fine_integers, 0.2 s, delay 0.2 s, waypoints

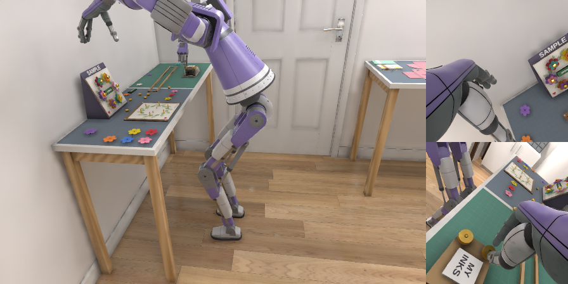R 319 -484 880, 0 0 -100, -5 100 0, 3, tips 15 33 124, 16 60 126, 7 43 74, -10 40 66. L 399 325 1180, 0 0 -100, -100 0 0, 96, tips 15 12 123, 21 -106 124, 4 -106 125, -13 -107 122. Base. Camera -210 1368 1346, 17 -86 -48, -98 -17 -5
31930,-48376,87958,-862,31354,69,333,1482,3349,12424,1566,6019,12551,654,4346,7389,-991,4011,6586,39855,32495,117988,-22203,22219,19,9600,1503,1199,12308,2110,-10566,12423,398,-10620,12530,-1255,-10690,12154,0,0,0

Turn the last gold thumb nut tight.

31905,-48443,87977,-14185,27969,84,388,1472,3376,12418,1532,5991,12543,645,4373,7355,-993,4070,6656,39799,32481,117894,-22216,22217,0,9600,1503,1199,12308,2110,-10566,12424,398,-10620,12530,-1255,-10691,12154,-5,-2,1
